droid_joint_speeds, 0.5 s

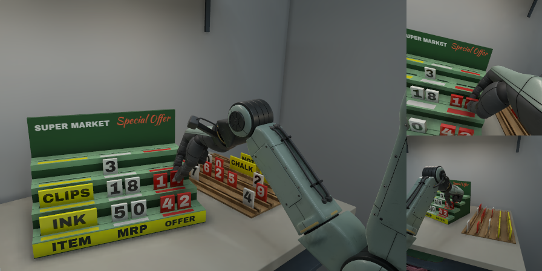R joints -20 0 131 -3 -77 33, 558 199 110, 25 39 -88, 97 -14 21, 0, tips 20 43 148, 23 67 150, 8 54 76, -14 52 68. Torso joints 633. Base. Camera -169 424 416, 90 -35 -27, -36 -93 3

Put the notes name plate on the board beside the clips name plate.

[0.06, 0.14, 0.09, -0.20, -0.30, 0.12, 0.91, -0.001, -0.015, 0.000, -0.004, 0.019, 0.000, 0.000, -0.002, 0.022, 0.000, -0.003, 0.019, 0.000, 0.000, 0.000, 0.000]
